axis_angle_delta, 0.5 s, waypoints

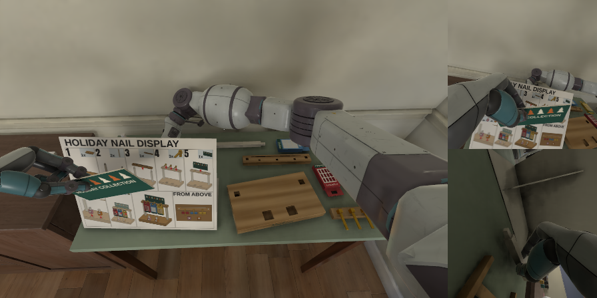R 734 40 816, 18 70 -69, -94 33 9, 2, tips 22 42 153, 24 75 154, 9 54 88. L 511 166 1060, -14 -72 -68, -98 18 1, 0, tips 22 -51 153, 25 -69 154, 9 -56 79. Base. Camera 192 -30 1429, 60 -25 -76, -38 -92 0

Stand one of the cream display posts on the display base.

right position: -3.8 -8.5 4.3; rotation: -0.46 0.72 -0.52 6.1; gripper: 0.0; thumb: 0.1 1.1 -0.3; index: 0.1 -1.1 -0.3; middle: 0.0 0.0 -0.7
left position: 0.0 0.0 0.1; thumb: 0.2 -1.0 -0.3; index: 0.1 0.9 -0.3; middle: 0.0 0.1 0.0
base: 0.0 0.0 0.0
